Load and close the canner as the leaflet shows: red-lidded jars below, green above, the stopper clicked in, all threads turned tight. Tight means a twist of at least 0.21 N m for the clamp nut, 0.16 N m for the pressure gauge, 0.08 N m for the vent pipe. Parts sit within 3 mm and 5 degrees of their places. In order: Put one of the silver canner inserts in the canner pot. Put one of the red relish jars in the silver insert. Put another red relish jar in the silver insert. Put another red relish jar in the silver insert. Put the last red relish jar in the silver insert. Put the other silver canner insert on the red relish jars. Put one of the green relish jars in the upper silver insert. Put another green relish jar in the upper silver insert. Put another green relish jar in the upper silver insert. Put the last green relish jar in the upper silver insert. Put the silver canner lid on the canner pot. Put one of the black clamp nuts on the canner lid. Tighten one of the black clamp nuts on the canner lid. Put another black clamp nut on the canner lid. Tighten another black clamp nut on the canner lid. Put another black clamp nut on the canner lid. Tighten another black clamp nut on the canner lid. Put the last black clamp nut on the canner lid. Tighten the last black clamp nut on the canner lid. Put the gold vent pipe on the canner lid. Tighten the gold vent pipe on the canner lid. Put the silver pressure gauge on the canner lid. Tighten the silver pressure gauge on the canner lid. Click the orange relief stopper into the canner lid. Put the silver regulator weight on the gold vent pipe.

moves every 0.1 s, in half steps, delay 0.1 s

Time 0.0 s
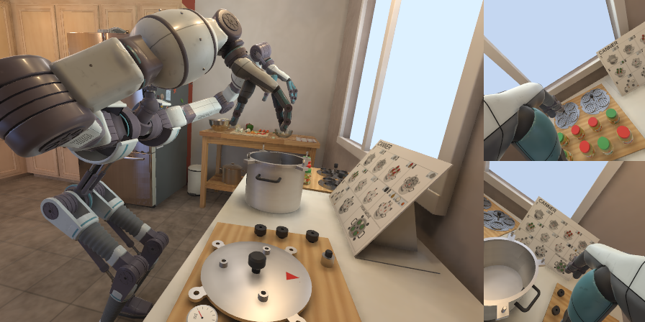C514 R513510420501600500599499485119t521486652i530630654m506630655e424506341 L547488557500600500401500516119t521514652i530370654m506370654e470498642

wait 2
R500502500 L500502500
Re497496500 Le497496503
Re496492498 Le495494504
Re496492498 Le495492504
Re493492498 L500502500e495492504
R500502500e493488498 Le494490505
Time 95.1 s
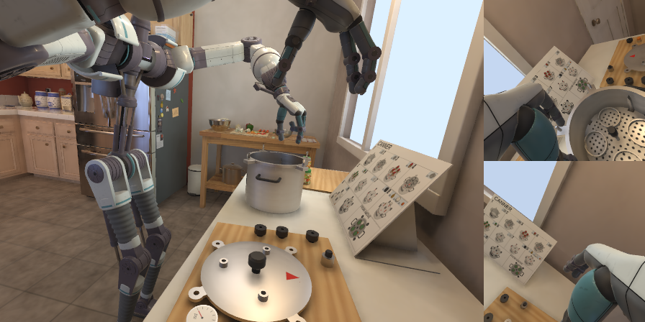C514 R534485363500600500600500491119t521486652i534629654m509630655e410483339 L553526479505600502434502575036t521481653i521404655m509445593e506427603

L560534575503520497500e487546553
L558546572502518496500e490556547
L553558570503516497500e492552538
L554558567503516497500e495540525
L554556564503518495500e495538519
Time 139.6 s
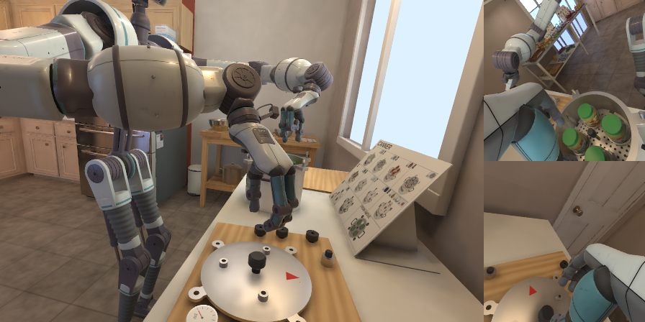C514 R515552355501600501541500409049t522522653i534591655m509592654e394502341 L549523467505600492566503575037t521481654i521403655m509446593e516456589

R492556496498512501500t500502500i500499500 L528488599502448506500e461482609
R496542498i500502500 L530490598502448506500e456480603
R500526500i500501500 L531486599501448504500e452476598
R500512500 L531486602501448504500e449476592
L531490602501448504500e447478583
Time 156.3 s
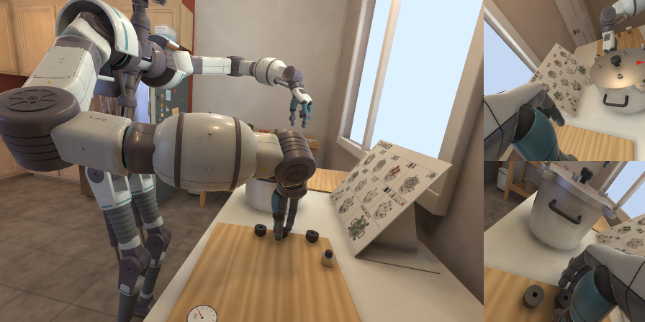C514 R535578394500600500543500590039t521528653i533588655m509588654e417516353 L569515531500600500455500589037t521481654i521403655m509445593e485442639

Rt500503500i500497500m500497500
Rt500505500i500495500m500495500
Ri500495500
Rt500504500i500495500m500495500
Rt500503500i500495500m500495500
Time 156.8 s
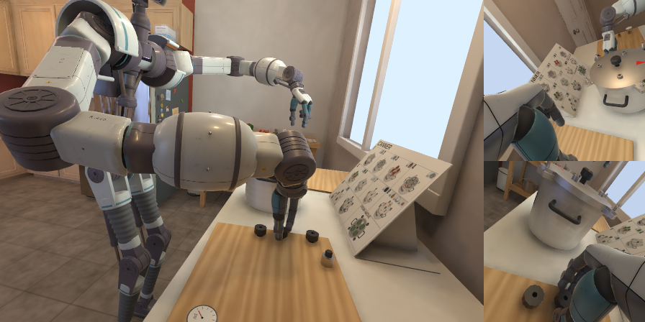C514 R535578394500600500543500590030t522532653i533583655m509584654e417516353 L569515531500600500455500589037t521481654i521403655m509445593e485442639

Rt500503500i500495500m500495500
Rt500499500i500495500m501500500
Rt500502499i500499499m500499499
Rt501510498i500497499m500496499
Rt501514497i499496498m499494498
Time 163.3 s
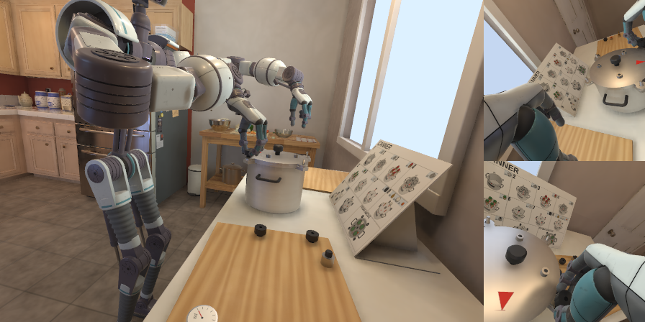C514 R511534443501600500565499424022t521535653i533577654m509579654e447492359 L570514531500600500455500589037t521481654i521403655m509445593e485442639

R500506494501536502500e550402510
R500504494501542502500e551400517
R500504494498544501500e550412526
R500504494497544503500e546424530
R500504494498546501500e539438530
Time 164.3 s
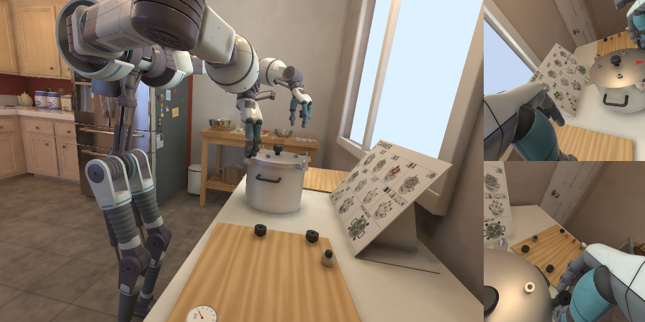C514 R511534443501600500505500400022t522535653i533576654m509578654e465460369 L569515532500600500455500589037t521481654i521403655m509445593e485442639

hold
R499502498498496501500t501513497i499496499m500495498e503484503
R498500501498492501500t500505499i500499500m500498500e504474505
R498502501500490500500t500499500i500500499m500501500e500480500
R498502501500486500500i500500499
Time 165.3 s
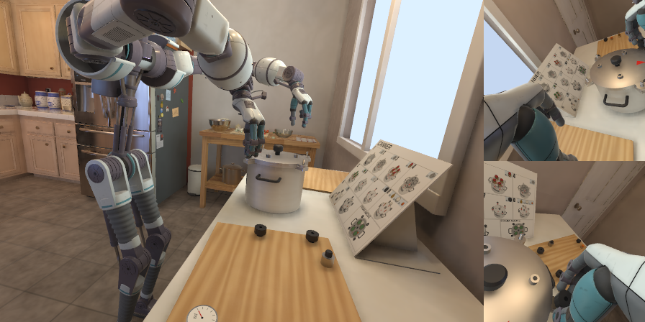C514 R511534443499600501543501410031t522530653i534581654m509583654e460453364 L570515531500600500455500589037t521481654i521403655m509445593e485442639

R499500498509400505500t500499500m500502500e411478428
R500500497511396507500t500501500i500502500
R502498499509398508500i500502500e399490433
R502500499508404506500m500501500
R503498500507410505500i500501500e427490460
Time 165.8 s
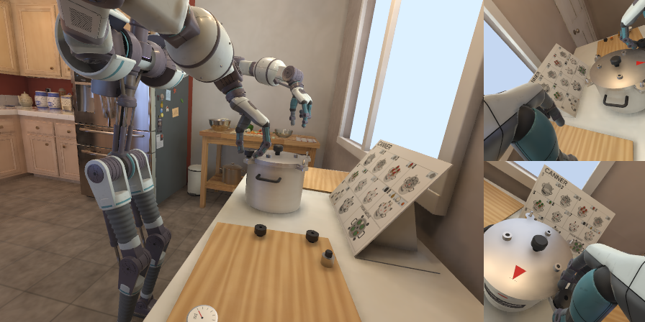C514 R511534443490599500598510481034t522530653i534585654m509585654e437449348 L569514531500600500455500589037t521481654i521403655m509445593e485442639

R503500500505416506500
R503498500505422506500
R503498500504428507500e478488490
R500500500502430506500
R501498502503430503500e500490503
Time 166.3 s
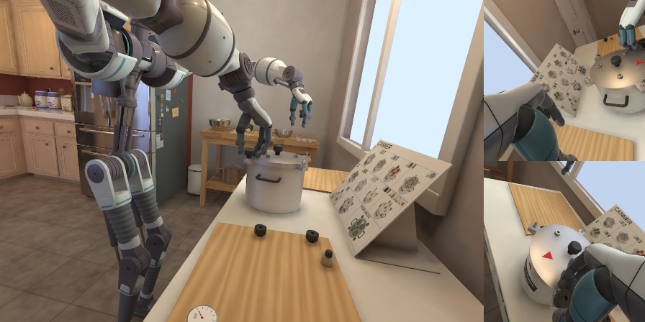C514 R511534443487599490584516551035t522530653i534585654m509586654e430446344 L569515531500600500455500589037t521481654i521403655m509445593e485442639

R501500502503430503500
R501498502501428504500
R498502501500428503500e519524507
R500500500501428502500e521538506
R500500500503426503500
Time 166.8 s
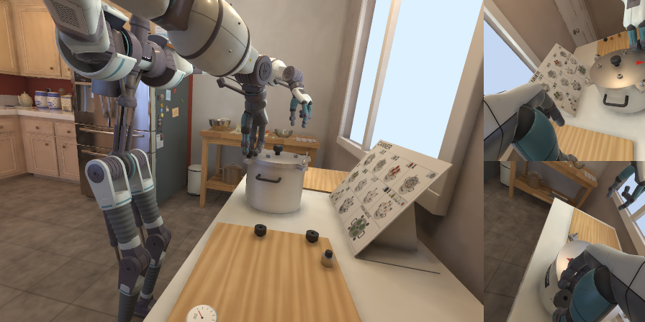C514 R511534442495598483534518592035t522530653i534585654m509586654e433450346 L570515531500600500455500589037t521481654i521403655m509445593e485442639

R497500500503418503500
R498498501501412502500e545514525
R498500501501404502500
R498500501500396503500e563508541
R497500500500390503500
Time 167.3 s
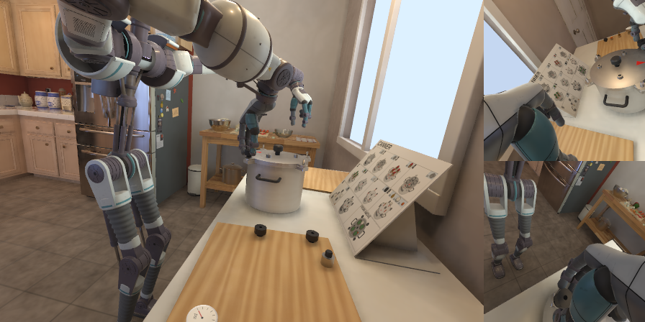C514 R511534442510598485451518586035t522530653i534585654m509586654e445455353 L569515531500600500455500589037t521481654i521403655m509445593e485442639

R499498498500390503500e565498547
R499500498497390503500
R500500497498390501500e555490547
R500498500498406501500
R500498500497434503500
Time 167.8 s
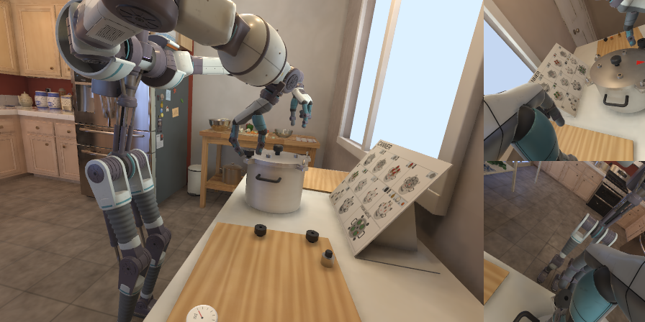C514 R511534443518598501402518505035t522530653i534585654m509586654e459454363 L570514531500600500455500589037t521481654i521403655m509445593e485442639

R497502500496462501500
R500502500497484500500
hold
R500500500
Rt500501500i500501500
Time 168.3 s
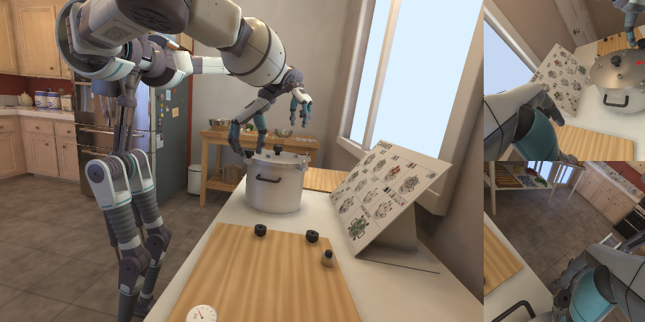C514 R511534443517598502402517488035t522530653i534585654m509586654e461454365 L570515531500600500455500589037t521481654i521403655m509445593e485442639

R500500500500504500500t500505500i500497500m500497500
R500500500500506500500t500506500i500496500m500496500
R500500500500510500500t500505500m500496500e499494498
R500500500500512500500t500500499i500496500m500496500
R500500500500518500500i500496500m500499500
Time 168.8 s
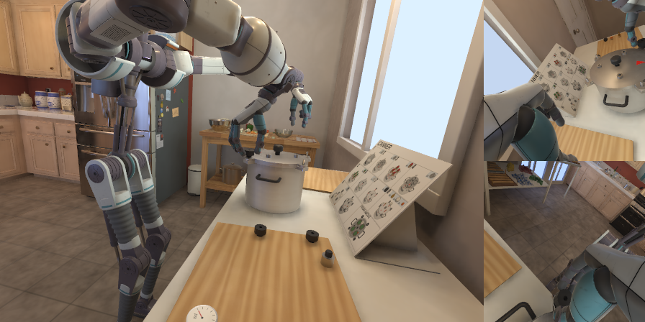C514 R511534443517598501402517494027t521534654i534581654m509582654e461453364 L570515531500600500455500589037t521481654i521403655m509445593e485442639

R500500500500524500500t500499500i500496500m500501500
R500500500500536500500t500501500i500501500m500499500
R500500500500552500500t501508499i499498499m500495499e482502484
R501500502500574500500t501513497i499496498m499493498
R503500503500594500500t501510498i499496499e458504465
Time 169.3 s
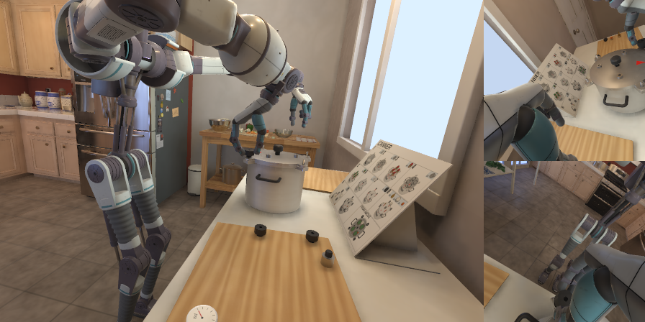C514 R511534443516598493409518537024t522536653i534579654m509582655e456454361 L570515531500600500455500589037t521481654i521403655m509445593e485442639

R501502502500606500500t501510498i499495499
R501500502500610497500t501511498i499494499m500493498e439498455
R503500500500608497500t501513496i499493498m500493497
R504502502502604499500t501514496i499492498m500492497e438490461
R504502499502598499500
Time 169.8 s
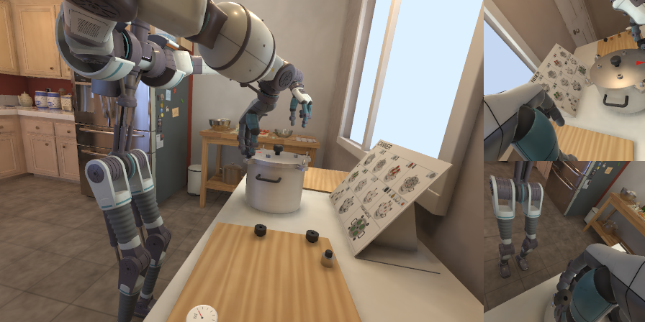C514 R511534443502598482482518597023t522536653i534579654m508581654e442453350 L569515531500600500455500589037t521481654i521403655m509445593e485442639

R504500499500590497500
R504502499500584497500e457482476
R504502499500578497500
R503502497500574497500
R503502497499574498500
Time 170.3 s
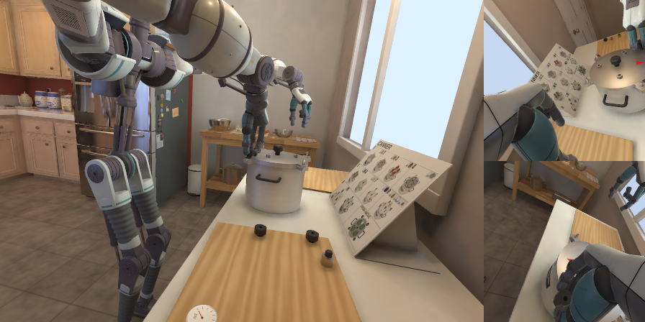C514 R511534443489598486555518581022t522536653i534578654m508580654e431449345 L569515531500600500455500589037t521481654i521403655m509445593e485442639

R503502497499574498500
R503502497499574498500
R503502497497574500500
R503502497497576500500
R503502497496580498500
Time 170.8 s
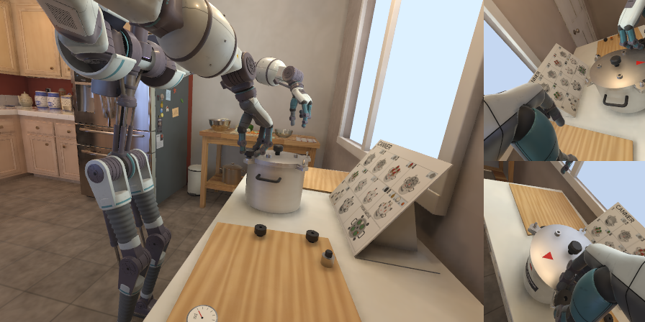C514 R511534443483598496595518526022t522536653i534578654m508580654e431450344 L569515531500600500455500589037t521481654i521403655m509445593e485442639

R502502496497586500500
R500502497497592500500e553500529
R500502497496598501500
R500502497496604501500e574502545
R500502497496608501500
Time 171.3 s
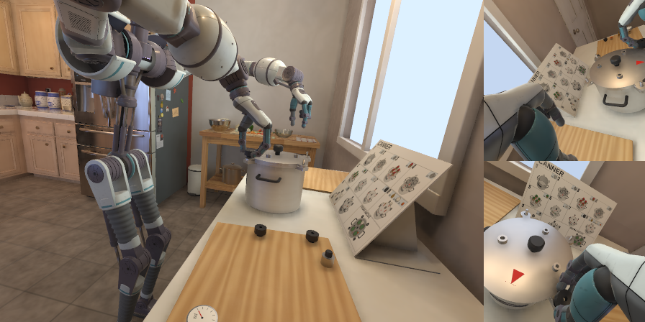C514 R511534443487598512580517442022t522535653i534578654m508580654e444452351 L569515531500600500455500589037t521481654i521403655m509445593e485442639

R497502497495610504500t500516495i498494498m500495498e575508555
R497502497495606504500
R497500500495584504500
R497500500497558503500
R497500500497532503500e518500516
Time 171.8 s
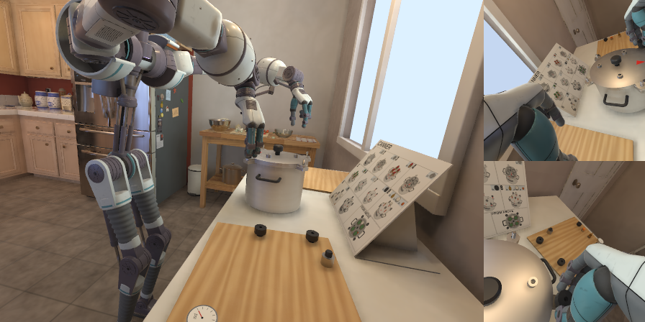C514 R511534443500598518509518402023t520536652i533578654m508580654e457456361 L570515531500600500455500589037t521481654i521403655m509445593e485442639

hold
hold
hold
R499500498501496502500t502512497i499495498
R499500498501492502500t501505499i500498499m500498499
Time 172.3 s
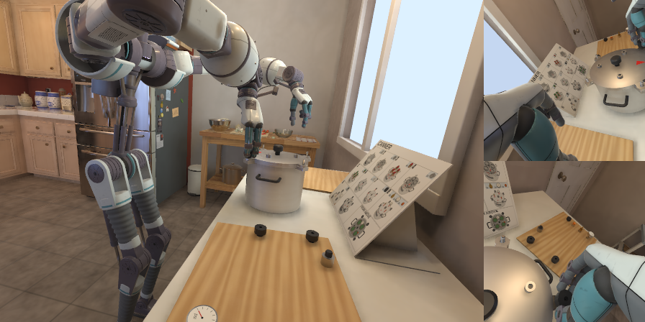C514 R511535443500599517505517402023t520536652i533578654m508580654e458455362 L570515531500600500455500589037t521481654i521403655m509445593e485442639

R499500498501488502500t500499500i500501500m500501500
R499500498501484502500
R500500500501478502500t499500500i500501500m500501500
R500500500501472502500t499500500i500501500m500501500
R500500500501458502500t499498500i500503500m500503500
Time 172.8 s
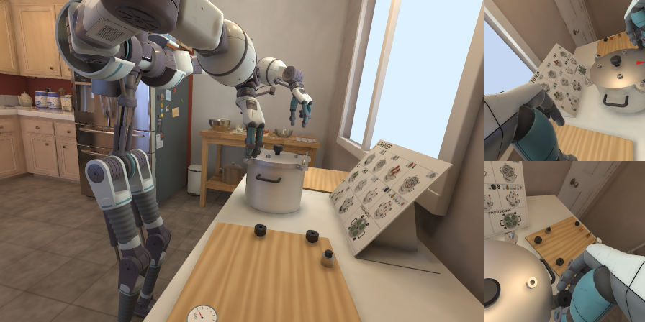C514 R511534443496599517522517404027t520533653i534580654m508582654e456455361 L570515531500600500455500589037t521481654i521403655m509445593e485442639

R500502503500440500500m500503500e472486476
R500502503502416499500t499499499m500502500
R501500502503398500500e437486453
R500498500503394500500t501500500i500502500
R498500501504394499500t501499501i500503501m501501501e426492455
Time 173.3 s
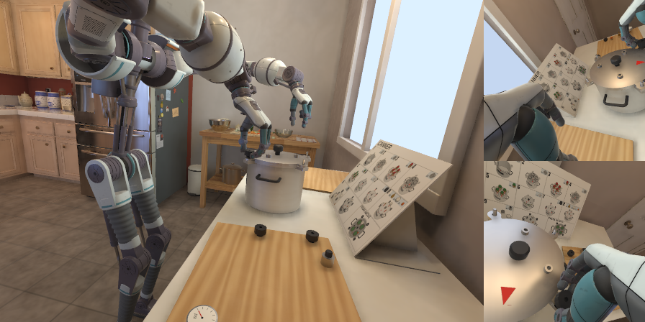C514 R511535443484598508584517448031t520531652i534583654m508584654e444452352 L569515531500600500455500589037t521481654i521403655m509445593e485442639

R500500503506398500500
R500498503506404500500
R500502503506412500500t501500500e457488476
R501500502504418499500e469478484
R501498502504422499500i500501500
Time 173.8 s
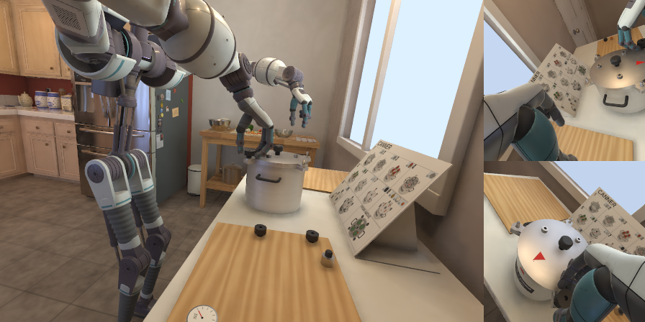C514 R511535443483598493593518531034t521531653i534585655m509586655e432448345 L569515531500600500455500589037t521481654i521403655m509445593e485442639

R498498501506424500500
R497500500504426502500e497498500
R500500500503426500500
R501498502503426500500
R498502504503424503500e521530506
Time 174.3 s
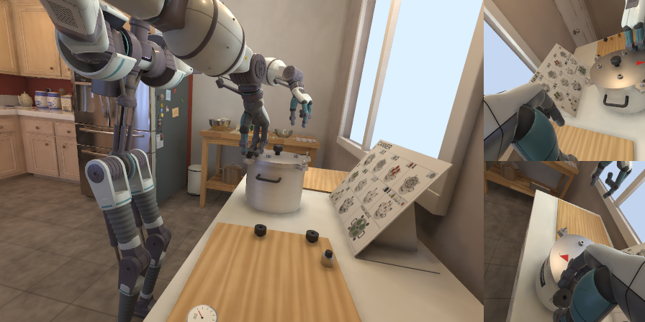C514 R511534442492598484551518584034t521531653i534586655m509586655e432449345 L569515531500600500455500589037t521481654i521403655m509445593e485442639

R498500504503424503500e525550508
R498500501503418503500
R499498498501412502500
R497498500501406502500e553512532
R496500501500398503500
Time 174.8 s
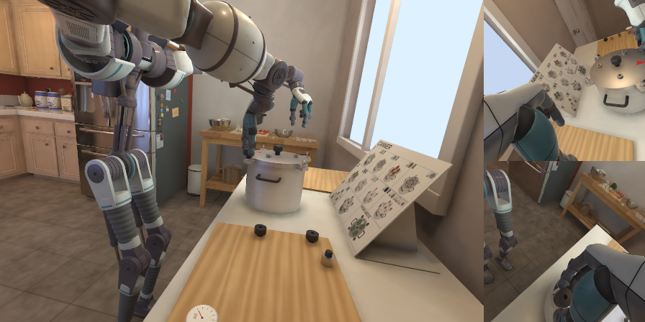C514 R511534442506598483475518595034t521531653i534586655m509586655e441458349 L569515531500600500455500589037t521481654i521403655m509445593e485442639

R497500503500392503500e566504544
R498500501500390503500
R500498500500388503500e564496548
R500500500500388503500e560480549
R500500500498400501500e549472543
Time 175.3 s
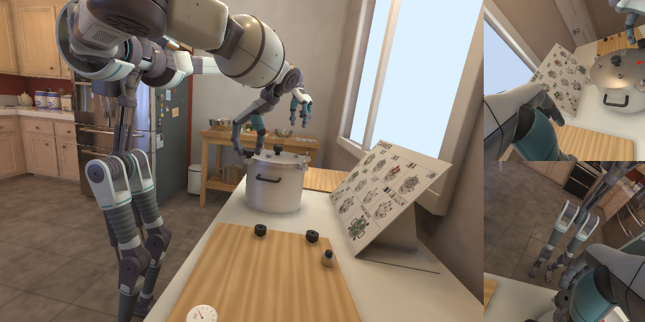C514 R511535442517598496405518527034t521531653i534586655m509586655e456457360 L570515531500600500455500589037t521481654i521403655m509445593e485442639

R500496500498424501500
R498500501497452503500
R500500500497478503500
hold
hold
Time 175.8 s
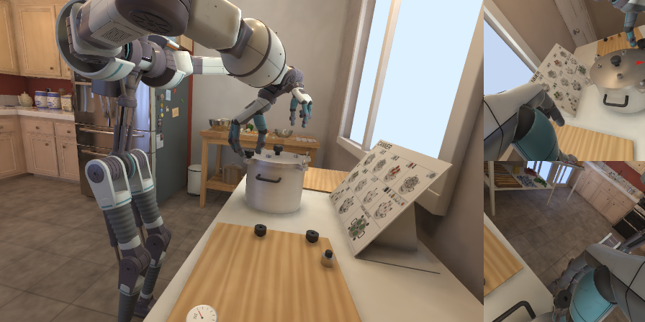C514 R511534443517599502402517488034t521531653i534586655m509586655e461455365 L570515531500600500455500589037t521481654i521403655m509445593e485442639

hold
R498500501499504498500t500502500i500497500m500496499
R498500501499508498500t500504500i500495500m500494499
R500500500500512500500t500504500i500495500m500494500
R500500500503514500500t500504500i500495500m499500500
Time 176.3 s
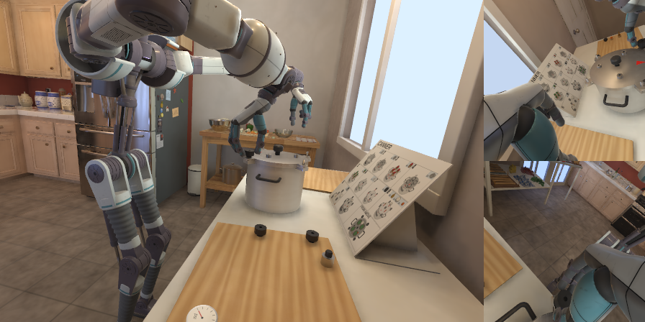C514 R511534443517598500402517493027t521533653i534581655m509582655e461455364 L569515531500600500455500589037t521481654i521403655m509445593e485442639

R500500500502520499500t500499500i500495500m500501500e493496495
R500500500500528500500t501502499i500498499m500497499
R501500502500542500500t501508498i499497498m500494498
R501502502500560500500i499497499m500495499
R501500502500582500500t501509498i499496499m500495499e466502469
